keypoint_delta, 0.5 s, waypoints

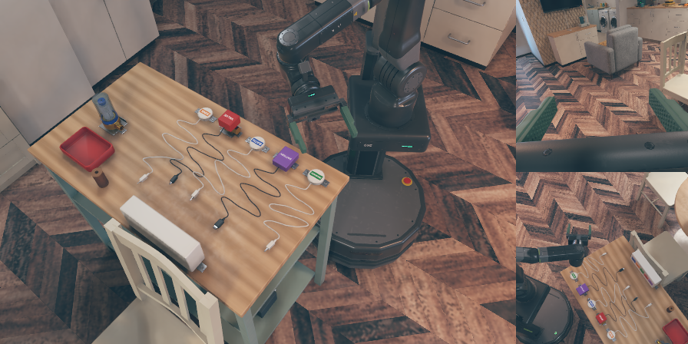R 110 783 639, 30 20 -93, -95 4 -30, 110. Base. Camera 1202, -5 81 58, 100 6 0

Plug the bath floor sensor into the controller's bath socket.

R360629607351534428355530593 B500500500
